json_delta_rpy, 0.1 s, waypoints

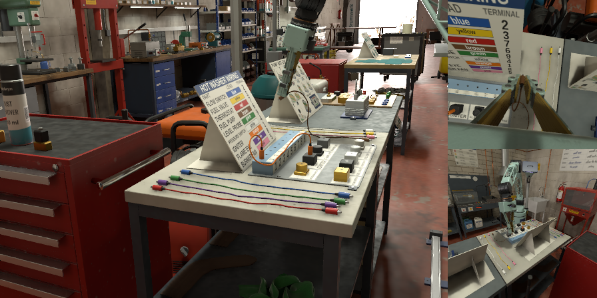R 719 -642 1052, 29 -1 -96, 0 -100 1, 14. Base. Camera 231 980 1315, 40 -87 -28, -91 -41 -3

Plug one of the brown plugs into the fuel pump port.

{"arm": {"position": {"x": -46.8, "y": 25.1, "z": 2.0}, "rotation": {"roll": 0.6, "pitch": 11.2, "yaw": 0.1}, "grip": 0.00}, "base": {"forward": 0.0, "left": 0.4, "turn_left": 0.0}}
